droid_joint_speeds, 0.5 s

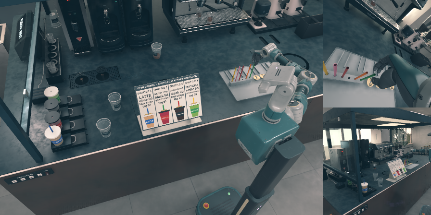R joints 68 63 -66 65 61 -57 32, 647 -515 196, 0 1 -100, 89 -45 0, 18, tips 15 30 125, 24 63 126, 6 64 125, -10 40 66, -21 39 59. Torso joints 852. Base. Camera -368 749 1438, 58 -28 -77, -44 -90 0

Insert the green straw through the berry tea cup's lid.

[-0.06, -0.01, -0.04, -0.01, -0.01, 0.10, 0.04, 0.81, 0.000, 0.000, 0.000, 0.000, 0.000, 0.000, 0.000, 0.000, 0.000, 0.000, 0.000, 0.000, 0.000, 0.000, 0.000, -0.001, 0.000, 0.000, 0.000]
